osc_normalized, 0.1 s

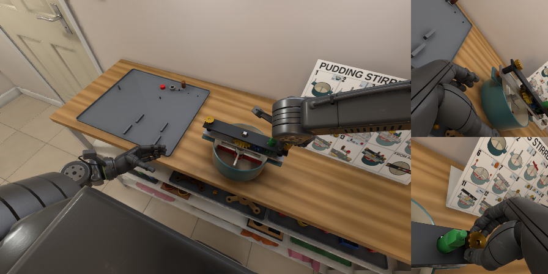R 472 -58 160, -1 1 -100, 86 -50 -1, 18, tips 13 23 104, 20 53 105, 5 55 105, -8 34 49, -18 33 44. L 299 266 126, 29 -96 -3, -89 -29 36, 81, tips 13 10 103, 18 -89 104, 3 -90 105, -11 -90 102, -24 -88 86. Base. Camera 119 32 589, 54 24 -81, 41 -91 0

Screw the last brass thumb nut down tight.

[-0.001, 0.003, 0.000, 0.001, 0.001, 0.007, 0.87, -0.004, -0.072, 0.025, 0.003, 0.031, 0.009, -0.002, 0.032, 0.013, 0.000, 0.000, 0.000, 0.000, 0.000, 0.000, 0.000, 0.000, 0.000, 0.000, 0.000, 0.000, -1.00, 0.000, 0.000, 0.000, 0.000, 0.000, 0.000, 0.000, 0.000, 0.000, 0.000, 0.000, 0.000, 0.000, 0.000, 0.000, 0.000, 0.000, 0.000]
